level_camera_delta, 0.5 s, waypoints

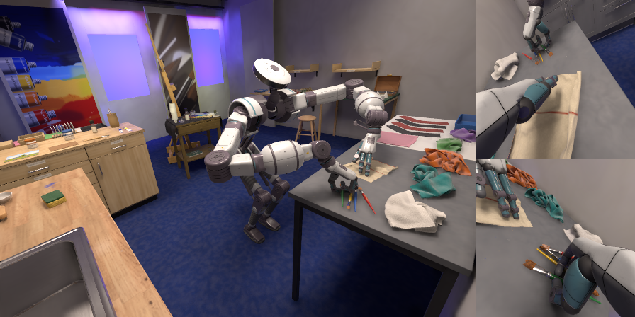R 441 604 865, 2 100 0, 92 -2 -40, 0, tips 24 43 133, 27 70 135, 8 54 84. L 676 586 1125, 12 97 21, 47 -24 85, 35, tips 73 -128 92, 38 -177 119, 6 -190 125. Base. Camera 1407, -3 41 91, 100 8 0

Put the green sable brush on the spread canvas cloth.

R500479500t501503499i500496498m500500497 L500500500500500500499t500500500i500500501m500501501
